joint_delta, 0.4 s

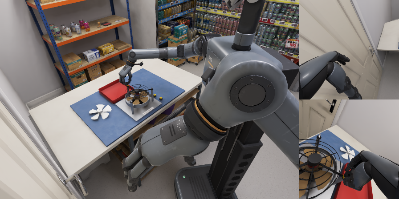R joints 6 58 0 78 83 -61 -45, 531 -534 167, 0 0 -100, 87 49 0, 17, tips 16 27 123, 25 59 125, 6 61 124, -13 42 57. L joints -5 88 50 121 94 -97 28, 429 416 615, 0 0 -100, -100 0 0, 96, tips 17 13 122, 29 -106 123, 6 -107 125, -18 -107 121. Torso joints 863. Base. Camera 459 601 946, -6 -76 -65, -99 13 -5

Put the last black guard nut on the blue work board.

R706482426236591263076485t501512497i499492497m500494498r500499501 L500500501500501499500500
